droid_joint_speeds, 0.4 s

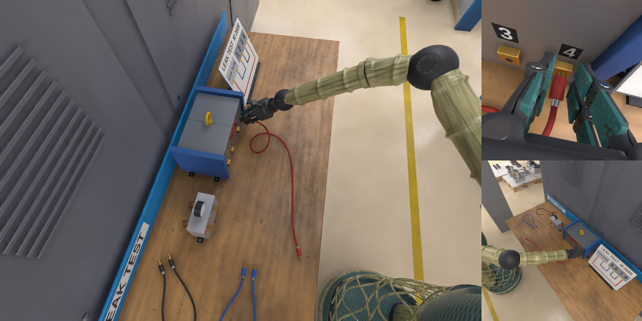R joints 117 51 20 76 -26 -6 149, 937 -625 81, 71 7 -70, 9 -100 0, 26. Torso joints 713. Base. Camera 669 46 1066, 20 -40 -89, -94 -33 -6

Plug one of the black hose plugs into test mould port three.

[0.39, -0.02, -0.36, 0.32, 0.05, 0.09, 0.05, 0.77, 0.000, 0.000, 0.000, -0.002]
